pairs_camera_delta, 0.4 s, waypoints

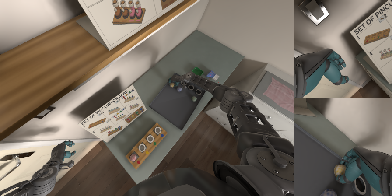R 249 -134 958, 0 36 93, -82 -53 21, 37, tips 15 20 125, 24 73 125, 6 72 126, -10 41 66. L -449 305 593, -2 37 93, 58 76 -29, 29, tips 15 -25 124, 24 -69 125, 6 -69 126, -10 -40 66. Base. Head -19 69. Camera 872, 0 -36 -93

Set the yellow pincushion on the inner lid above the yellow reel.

R: position x=+0 y=+0 z=+0 grip=-16 thumb thumb_x=+0 thumb_y=+10 thumb_z=-2 index index_x=-1 index_y=-4 index_z=-1 middle middle_x=+0 middle_y=-5 middle_z=-2 ring ring_x=+0 ring_y=+0 ring_z=-1 | L: grip=+1 thumb thumb_x=+0 thumb_y=+0 thumb_z=+0 index index_x=+0 index_y=+0 index_z=+1 middle middle_x=+0 middle_y=+0 middle_z=+0 ring ring_x=+0 ring_y=+0 ring_z=+0 | base forward=+0 left=+0 turn_left=+0.0 | head pan=+0.1 tilt=+0.0
